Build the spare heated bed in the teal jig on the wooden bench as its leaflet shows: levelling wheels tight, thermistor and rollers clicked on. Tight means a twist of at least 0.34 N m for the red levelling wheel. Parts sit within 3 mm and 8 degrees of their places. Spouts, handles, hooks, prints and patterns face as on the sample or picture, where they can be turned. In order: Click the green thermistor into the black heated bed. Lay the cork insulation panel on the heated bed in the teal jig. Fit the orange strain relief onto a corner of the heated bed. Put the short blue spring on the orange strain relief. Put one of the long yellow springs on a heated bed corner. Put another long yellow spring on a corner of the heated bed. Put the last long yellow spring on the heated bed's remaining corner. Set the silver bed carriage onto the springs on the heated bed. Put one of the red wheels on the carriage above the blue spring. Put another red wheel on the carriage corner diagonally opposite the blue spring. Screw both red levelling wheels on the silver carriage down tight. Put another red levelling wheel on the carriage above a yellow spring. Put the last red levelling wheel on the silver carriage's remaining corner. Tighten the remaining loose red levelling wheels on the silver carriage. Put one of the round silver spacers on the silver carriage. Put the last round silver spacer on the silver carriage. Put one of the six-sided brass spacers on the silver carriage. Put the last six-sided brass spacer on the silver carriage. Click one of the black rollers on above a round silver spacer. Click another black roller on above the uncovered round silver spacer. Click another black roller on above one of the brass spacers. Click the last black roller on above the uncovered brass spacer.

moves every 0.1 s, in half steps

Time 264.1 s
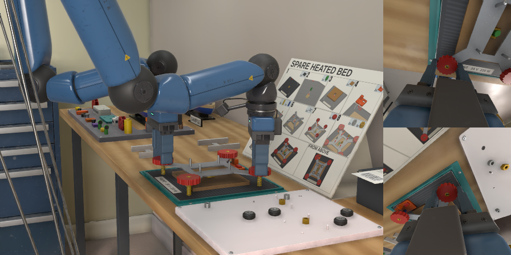C512 R539593576499600499501499400048e472539534 L482593600499600500538501407049e405546613

R500500500500546500500 L500500500500532500500
R500500500500592500500 L500500500500562500500
R498500501502610499490 L500500500500572500500
R500500500500608500490 L500500500500572500490
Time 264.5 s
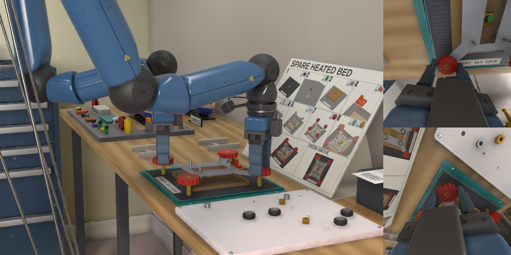C512 R539593576499600501451500413049e472539534 L482593600500600500504500400051e404546613

R500500500498608501490 L500500500500546500490
R500500500500610500490 L500500500500518500490
R500500500500608500490
R499500498498608501490
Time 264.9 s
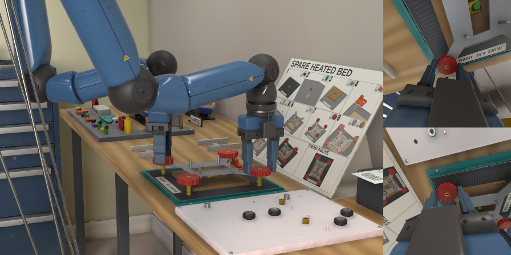C512 R540593576500600501403500475051e472539534 L482593600500600500483500401049e404546613

R499500498498608501500
R498500501500606500490
R498500501500608500460
R497500499501600502490
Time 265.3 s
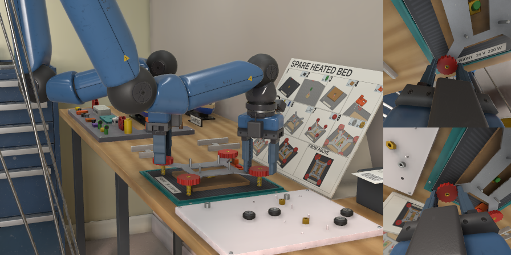C512 R540593576501600500415500552050e471539534 L482593600500600500483500401049e404546613

R497500499501562502490
R498500501500524500490
R499498503500506500490
R498498501500502500490
hold
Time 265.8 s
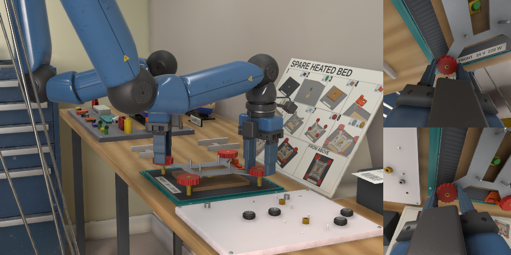C512 R540593576500600500432500573050e471539534 L482593600500600500483500401049e404546613

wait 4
R498498501500502500511
hold
hold
hold
